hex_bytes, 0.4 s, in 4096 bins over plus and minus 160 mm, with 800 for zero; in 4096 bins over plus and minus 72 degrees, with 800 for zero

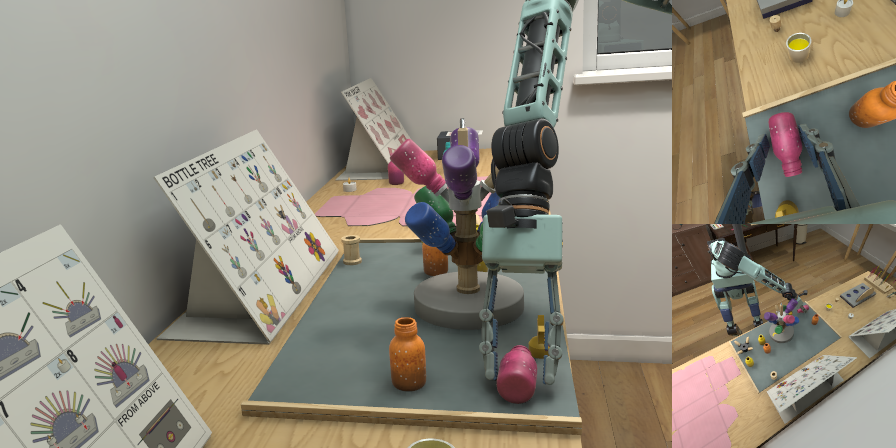R 190 417 756, -16 86 -49, -95 0 31, 54. Base. Camera 458, -2 28 96, 100 8 0

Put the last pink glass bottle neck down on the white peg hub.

8347FD81A8055358029BF800800800
